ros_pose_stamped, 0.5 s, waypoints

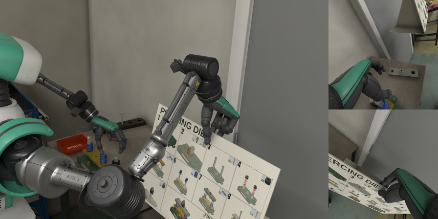R 444 -439 403, -18 -1 -98, 98 2 -18, 0, tips 16 39 124, 25 50 126, 7 51 124, -10 43 56, -22 42 51. L 423 53 132, -3 -29 -96, -77 62 -16, 54, tips 15 -13 125, 24 -82 125, 6 -82 126, -10 -41 66, -21 -39 59. Base. Camera -213 -1112 907, 55 73 -42, 81 -58 4
right_pose: {position: {x: 0.4436, y: -0.4388, z: 0.4030}, orientation: {x: -0.697, y: -0.711, z: 0.068, w: 0.061}}
right_gripper: {position: 0.0000}
right_thumb: {thumb_x: 0.0162, thumb_y: 0.0390, thumb_z: 0.1240}
right_index: {index_x: 0.0248, index_y: 0.0501, index_z: 0.1256}
right_middle: {middle_x: 0.0073, middle_y: 0.0515, middle_z: 0.1245}
right_ring: {ring_x: -0.0102, ring_y: 0.0428, ring_z: 0.0561}
right_little: {little_x: -0.0219, little_y: 0.0418, little_z: 0.0507}
left_pose: {position: {x: 0.4235, y: 0.0526, z: 0.1316}, orientation: {x: 0.421, y: -0.896, z: 0.125, w: 0.074}}
left_gripper: {position: 0.0540}
left_thumb: {thumb_x: 0.0149, thumb_y: -0.0125, thumb_z: 0.1245}
left_index: {index_x: 0.0241, index_y: -0.0816, index_z: 0.1252}
left_middle: {middle_x: 0.0063, middle_y: -0.0815, middle_z: 0.1255}
left_ring: {ring_x: -0.0098, ring_y: -0.0407, ring_z: 0.0659}
left_little: {little_x: -0.0209, little_y: -0.0395, little_z: 0.0592}
base: {forward: 0.0000, left: 0.0000, turn_left: 0.000}

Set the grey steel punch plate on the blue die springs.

right_pose: {position: {x: 0.4428, y: -0.4386, z: 0.4048}, orientation: {x: -0.697, y: -0.711, z: 0.068, w: 0.062}}
right_thumb: {thumb_x: 0.0248, thumb_y: 0.0751, thumb_z: 0.1040}
right_index: {index_x: 0.0169, index_y: 0.0291, index_z: 0.1146}
right_middle: {middle_x: 0.0045, middle_y: 0.0373, middle_z: 0.1158}
right_ring: {ring_x: -0.0106, ring_y: 0.0423, ring_z: 0.0559}
right_little: {little_x: -0.0213, little_y: 0.0410, little_z: 0.0514}
left_pose: {position: {x: 0.4305, y: -0.0497, z: 0.0739}, orientation: {x: 0.167, y: -0.986, z: 0.020, w: 0.008}}
left_gripper: {position: 0.0550}
left_thumb: {thumb_x: 0.0155, thumb_y: -0.0116, thumb_z: 0.1245}
left_index: {index_x: 0.0241, index_y: -0.0821, index_z: 0.1252}
left_middle: {middle_x: 0.0062, middle_y: -0.0819, middle_z: 0.1255}
left_little: {little_x: -0.0207, little_y: -0.0395, little_z: 0.0593}
base: {forward: 0.0001, left: 0.0001, turn_left: 0.000}
